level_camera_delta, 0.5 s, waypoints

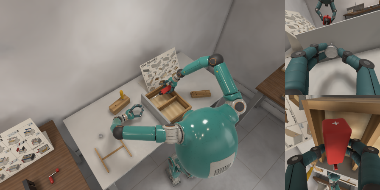R 188 1265 1009, -43 90 5, 60 32 -73, 34, tips 0 -21 142, 12 31 148, -12 31 148. L -31 1323 842, 83 8 55, 51 30 -81, 20, tips 0 18 144, 12 -19 146, -12 -19 146. Base. Camera 1403, -1 80 60, 100 2 0

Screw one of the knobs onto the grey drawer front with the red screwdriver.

R500499500500500500485t500538476i500460483m500460484 L514512506474489474485t500467481i500530485m500529486 B500500500
